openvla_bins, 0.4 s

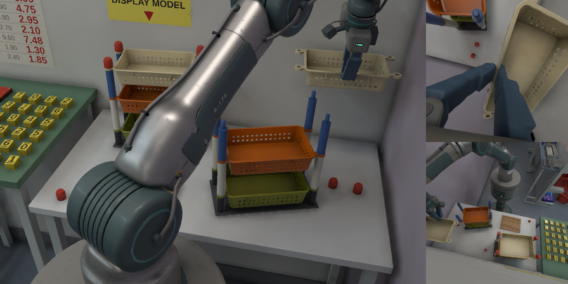R 342 -170 1154, 1 73 69, 16 -68 72, 4. Base. Camera 849, 1 -81 -59

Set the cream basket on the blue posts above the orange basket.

75 125 75 130 111 118 1 128 128 128
